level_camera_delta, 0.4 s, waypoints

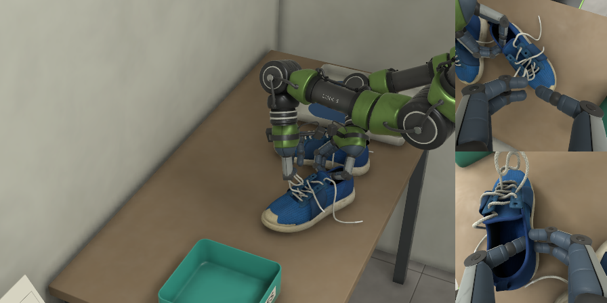R 223 1158 1477, -58 74 -33, -50 0 87, 1, tips 0 -10 129, 12 5 129, -12 10 131. L 144 1060 1383, 23 96 17, -19 22 -96, 10, tips 0 15 128, 12 -13 129, -12 -13 130. Base. Camera 1213, -1 59 81, 100 1 0

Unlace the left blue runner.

R502506500501501501500t500515489i500490494m500487492 L496484512506513500524t500512502i500488501m500488500 B500500500
